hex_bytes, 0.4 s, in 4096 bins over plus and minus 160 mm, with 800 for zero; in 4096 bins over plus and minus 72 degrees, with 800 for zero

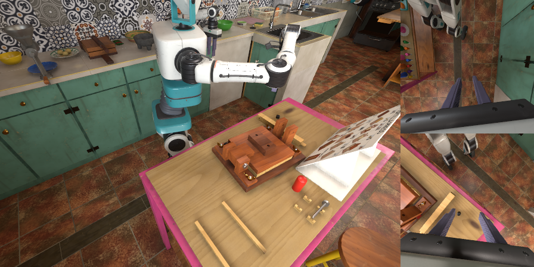R 404 494 916, 0 100 0, 37 0 93, 72. L 85 505 1397, 0 100 0, -71 0 71, 34. Base. Camera 678, 1 68 73, 100 -1 0

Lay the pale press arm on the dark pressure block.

7AD7178B27FF8008809F6800800800800800800BCC800800800
